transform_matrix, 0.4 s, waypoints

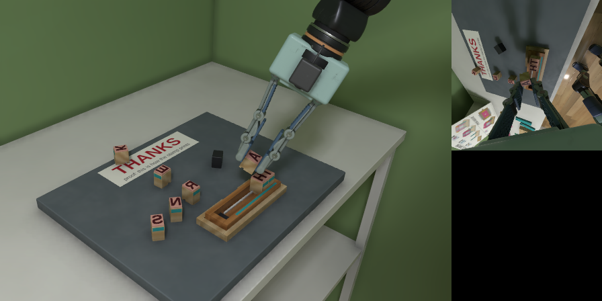R 581 -71 116, 11 43 -89, -74 -56 -37, 23. Camera 122 300 493, 70 -48 -54, -54 -84 6
matrix: 0.664 -0.739 0.113 0.581 -0.702 -0.564 0.435 -0.071 -0.258 -0.368 -0.893 0.116; gripper: 0.023

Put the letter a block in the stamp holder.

matrix: 0.376 -0.927 0.014 0.574 -0.830 -0.330 0.451 -0.067 -0.413 -0.181 -0.893 0.113; gripper: 0.000
